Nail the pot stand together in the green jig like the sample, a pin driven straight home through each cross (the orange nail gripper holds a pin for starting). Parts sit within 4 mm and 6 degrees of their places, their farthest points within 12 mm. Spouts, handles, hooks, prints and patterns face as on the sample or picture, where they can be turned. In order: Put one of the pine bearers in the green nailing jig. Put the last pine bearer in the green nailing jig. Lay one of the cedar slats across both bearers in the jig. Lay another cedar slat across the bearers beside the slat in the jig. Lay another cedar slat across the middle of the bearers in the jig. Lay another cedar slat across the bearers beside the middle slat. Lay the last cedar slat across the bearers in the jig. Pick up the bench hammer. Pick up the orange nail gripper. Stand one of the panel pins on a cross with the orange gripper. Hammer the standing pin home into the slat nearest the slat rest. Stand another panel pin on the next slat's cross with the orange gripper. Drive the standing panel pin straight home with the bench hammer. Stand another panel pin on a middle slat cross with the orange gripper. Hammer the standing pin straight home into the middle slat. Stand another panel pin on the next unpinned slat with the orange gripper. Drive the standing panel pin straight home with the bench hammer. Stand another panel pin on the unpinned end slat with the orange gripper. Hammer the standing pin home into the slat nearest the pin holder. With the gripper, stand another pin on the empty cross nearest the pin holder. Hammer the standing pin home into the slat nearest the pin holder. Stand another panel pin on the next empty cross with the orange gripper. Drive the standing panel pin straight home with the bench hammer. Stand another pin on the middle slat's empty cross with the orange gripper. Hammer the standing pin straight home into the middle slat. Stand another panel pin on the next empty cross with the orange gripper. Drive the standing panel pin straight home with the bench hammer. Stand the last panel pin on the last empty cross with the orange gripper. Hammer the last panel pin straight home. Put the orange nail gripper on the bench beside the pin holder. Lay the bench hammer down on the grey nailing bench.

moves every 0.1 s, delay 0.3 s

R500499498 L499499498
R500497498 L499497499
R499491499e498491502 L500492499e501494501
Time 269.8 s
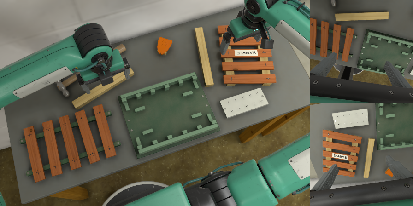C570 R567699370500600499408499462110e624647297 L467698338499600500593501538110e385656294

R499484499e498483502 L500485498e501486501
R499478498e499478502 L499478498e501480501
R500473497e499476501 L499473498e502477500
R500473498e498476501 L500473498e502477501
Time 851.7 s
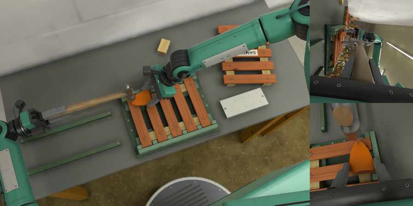C570 R493749347448583481468501595055e602656365 L431727328594492533492400498032e419724226

hold
hold
hold
R500499499500500501500 L501497499
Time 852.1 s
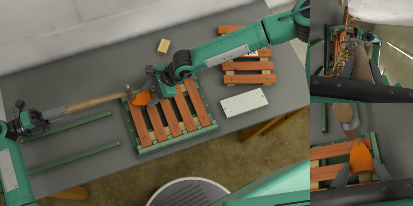C570 R493750347444581480467501595055e604658365 L431727328594492533492400498032e419724226

hold
hold
hold
hold
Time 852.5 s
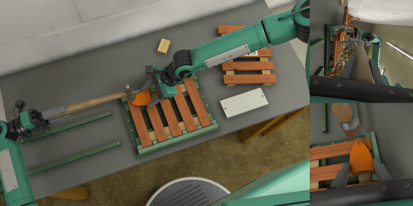C570 R493750347444580480467501594055e604658365 L431727328594491533492400498032e419724226

hold
L510479501503500491500e502501501
L518460503505500485500e506506500
L520451503506500483500e511510504
L514466502505501488500e510508506
L495545498496501513500e496495506
L479609493489500532500e489488506
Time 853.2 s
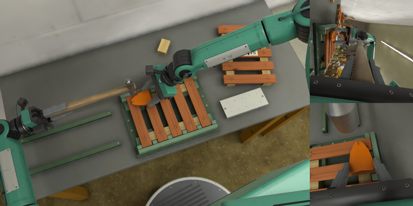C570 R493750347444580480467501594055e605659365 L434719329593481533482402495032e420725224

R499500499 L493528496497500507500
L515416503509500473500
R500500499500501501500 L508473501503500494500
L486574492493500521500e491489504
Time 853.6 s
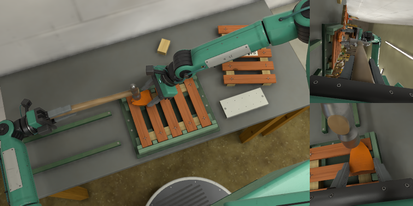C570 R493750347444580480467501594055e604659365 L433735329594499533499400501032e419724225

R499501499 L494524497497500506500e493493500
L512416504509500475500e509508501
R500500499 L507474500503500494500e502502501
R500500499 L487573491492501520500e494492505
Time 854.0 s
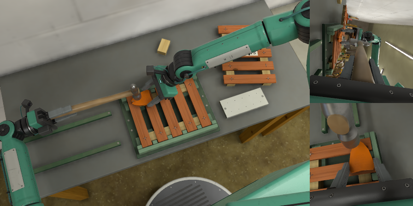C570 R493750347444580480468501595055e604659365 L434736329594498533498400500032e420725225

L494523497497500506500e498498502
R499500499 L513416505510500474500e512511503
R500500498 L508474501503501493500e504502503
L487575491492501520500e495493506
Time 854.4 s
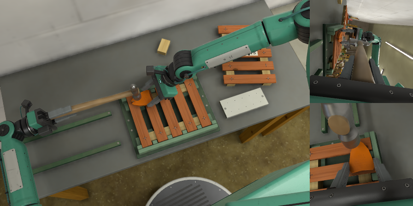C570 R493751347444580480468501595055e604659365 L434736328594499533499400501032e419724225

R499501499 L494523496497500505500e499498501
L513416504510500473500e512511502
L507474501503500494500e503502501
R499500499 L487575491493501520500e496493505
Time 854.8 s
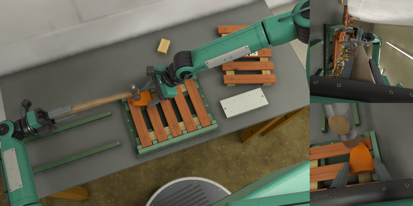C570 R493751347443580480468501595055e604659365 L434736328595500533499400501032e419724225

L495522496497500505500e499498502
R499500499 L514414504509500473500e512511502
L508469501503500493500e503503501
R500499498500501501500 L486573491493501520500e495493506
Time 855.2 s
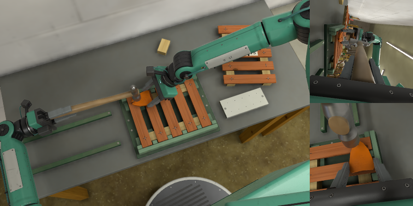C570 R493751347444580480468501595055e604660365 L434736328594499533499400501032e419724225

R499500499 L487543494495500511500e496495503
R499500499 L504445501506500483500e506505502
L506451500505500488500e503502500
L495499494501501498500e500499504
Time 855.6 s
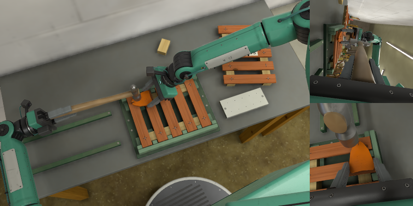C570 R494752347444580480468501595055e604660365 L433736328594499533499400501032e419724225

L491520495498500503500e498498504
Le501501504
hold
hold
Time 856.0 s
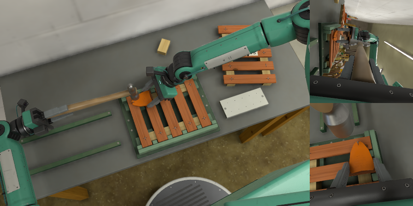C570 R493752347444580480468501595055e604660365 L432727328594491532491400498032e419724224

hold
R500499496499508500500
R501499493499516500500e498498500
R501500491499519500500
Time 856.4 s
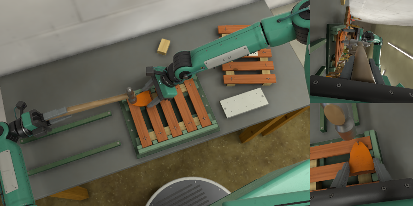C570 R493752347444580480468501595055e604660365 L431729328594493533493400499032e418724224

R501500491499519500500
R503500492500519500500
R503500492500518501500
R504500493500515500500e506523496
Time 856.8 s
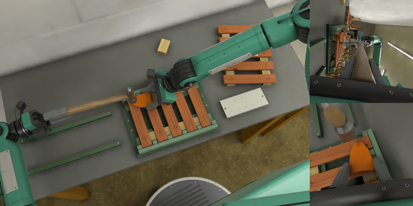C570 R493752344441580489485502599055e605660365 L431729327594493533492400499032e418724224

R504499495499511500500
R506499497499506500500
R507499498
R507499499
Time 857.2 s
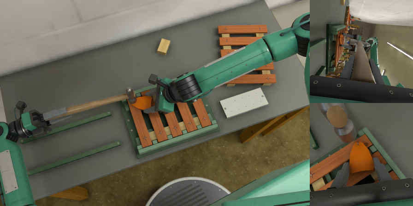C570 R494752341440580505511501599055e610673363 L431729327594492533492400499032e418724224

hold
hold
hold
R504500500
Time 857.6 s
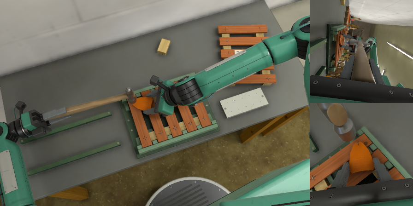C570 R494752341440580508516502599055e611675362 L431729327594492533492400499032e418724224

R504500500500499499500
R504500503500493499500
R504500506500485499500
R504500507500482499500e487461507
R504500507500481499500e480458506
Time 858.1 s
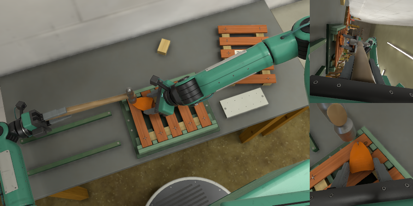C570 R494752341440580507515502599055e611675362 L431729327594492533492400499032e418724224

R503500508500481499500e481465504
R503500508501482499500e488480502
R502500509501483499500 L502497499e503502505
R500500508500483500500 Le503500506
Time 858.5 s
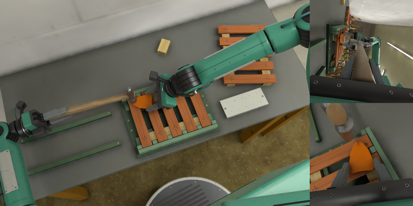C570 R494752344440580492491503600055e607662365 L431729328594492533492400499032e418724224

R502500506500488500500
R505500504
hold
hold
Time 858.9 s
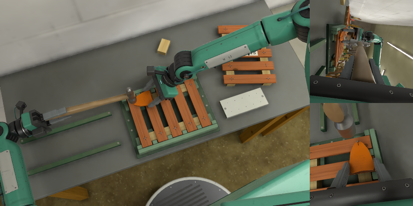C570 R494752347445580477465503594055e605660365 L431729327594492533492400499032e418724224

hold
R504499501
R504499502500499499500
R502499505501493499500
R501500508501486500500
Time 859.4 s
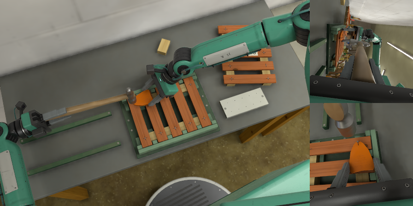C570 R494752348445580475461502592055e606662365 L431729327594492533492400499032e418724224

R500500509501482500500
R500500509501481499500
R499499509501481499500
R499500509501481499500
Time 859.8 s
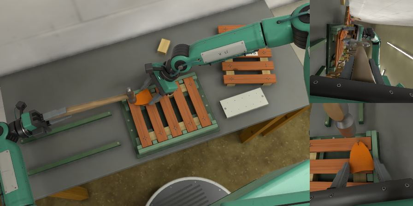C570 R493752349448580469451502587055e606666364 L431729327594492533492400499032e418724224

R498500508501481500500
R499500508501483500500
R502499507501489500500
R502499504
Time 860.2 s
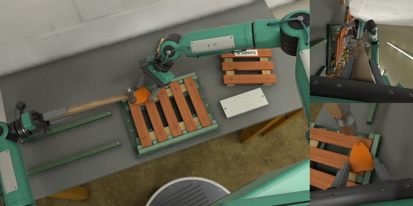C570 R491752352460580454427503568055e598674363 L431729327594492533492400499032e418724224

R502499501
hold
hold
hold
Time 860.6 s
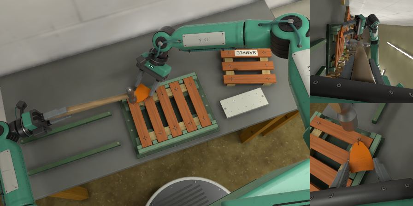C570 R491752355466580450418502558055e595675363 L431729328594493533492400499032e419724224

R504491502500501500500
R507485503500503500500
R509487496501508500500
R510494486501514500500e521488502
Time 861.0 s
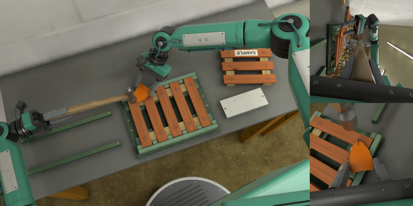C570 R491752355467580450418502558055e595674363 L431729327594492533492400499032e418724224

R511497480500517500500e521485502
R511497479500518500500e520487501
R511498479500518500500e515485501
R510498479500518500500e512482501
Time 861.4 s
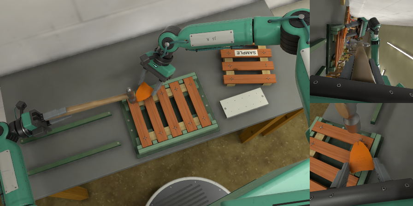C570 R494748353461580455426502567055e602670364 L431729328594492533492400499032e418724224

R510498480500518500500
R510498480500517500500 L501497500
R509497483500514500500 L501499502
R507498486499511499500e498488501 L501501503
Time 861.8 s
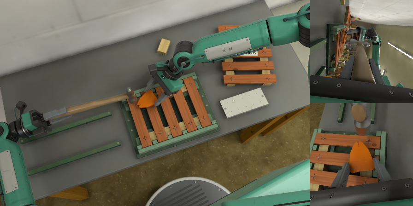C570 R498748344451581467447502584055e609662364 L431729327594492533492400499032e418724224

R505499492499506499500 L501500502501500496500e505502510
L501498501e504502507
Le502502505
Le502501504
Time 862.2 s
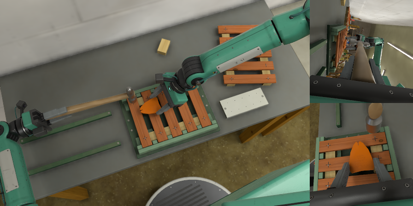C570 R502747338445581478465502594055e609653365 L431730328594492533492400499032e419724226

hold
hold
L509477501504500491500
R501499499500501501500 L517457504506500485500
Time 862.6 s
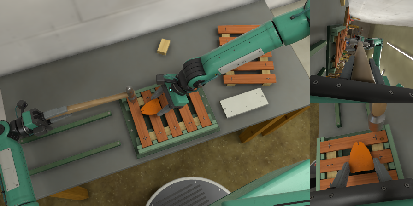C570 R502747337445581479467502594055e610653365 L431730329594492533491400499032e419724226

L519448505506500482500
L514465503504501488500
L495545498496501513500
L479608493489500532500
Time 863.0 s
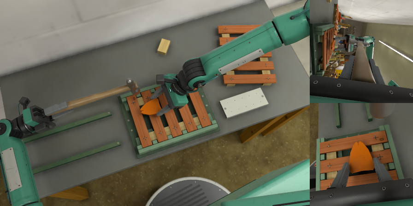C570 R502747337445581479468502595055e610653365 L435719330592478533479402494032e421726226

L493529496497500507500e494495500
L515415503510500473500e508508500
L508473500503500494500e501500500
R503498498 L487574492492501521500e495491507
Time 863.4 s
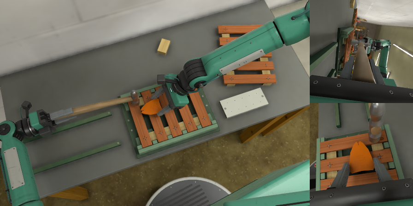C570 R502747337444581479468502595055e610653365 L432738330594498533498400500032e421725227

L495523497497500506500e497497503
L513417505509500474500e511510502
L507474500503500493500e503503501
L487573491493501521500e495492507
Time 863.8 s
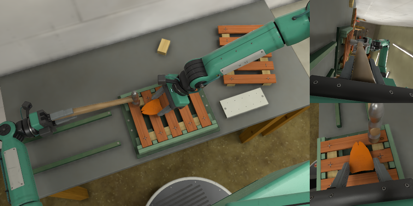C570 R503747337444580479468502595055e610653365 L432738329594499533498400500032e420725227

L496521496497500506500e498498502
L514415505509500473500e512510502
L508475501503500493500e503503501
L487574492493501520500e495492507
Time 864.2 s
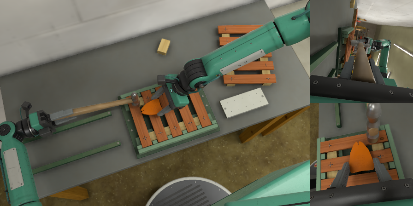C570 R502747337444580479468502595055e610653365 L432738329594499533499400500032e420725227

L496523496497500506500e498498503
L513415505509500474500e512510502
L507472500503500492500e505503502
L488573491492501520500e495493507
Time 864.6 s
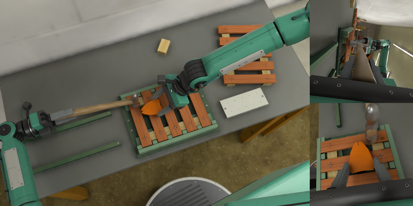C570 R502747337444580479468502595055e610653365 L432740329594500533500400501032e420725227

L496523497497500505500e498498503
L514415505510500473500e512511502
L507473500503500493500e504503502
L487575491492501521500
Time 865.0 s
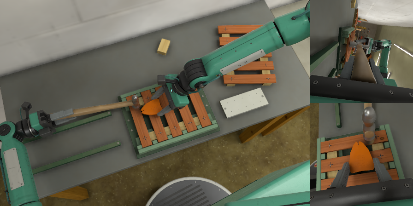C570 R502747337444580479468502595055e610653365 L432739329594501533501400501032e420725227

L496523497497500505500
L514415505510500472500
L507471500504500491500e501501501
L487575491492501521500e489488505
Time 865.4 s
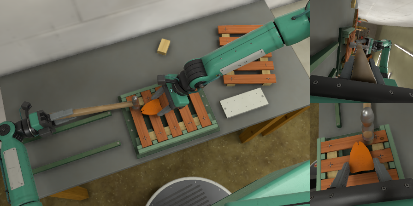C570 R502747337444580479468502595055e610653365 L432739329594501533501400501032e420725227

L489543493495501513500e492492503
L504445501506500483500e506505501
L506450500505500485500e504504499
L495501494500501498500e500499504
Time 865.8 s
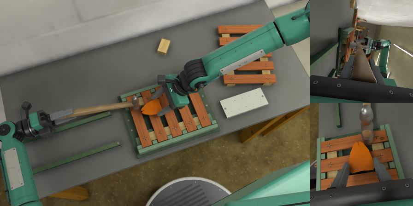C570 R502747337444580479468502595055e610653365 L432740329594502533501400501032e420725227

L492520495498500504500e498497505
Le502499504
hold
hold
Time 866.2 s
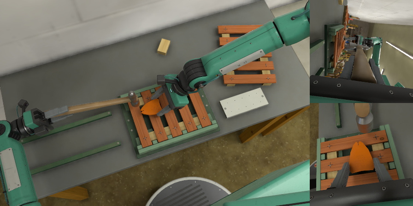C570 R502747337444580479468502595055e610653365 L432730329594492532493400498032e420725226

hold
hold
L507478511503500491500
L512458521505500484500
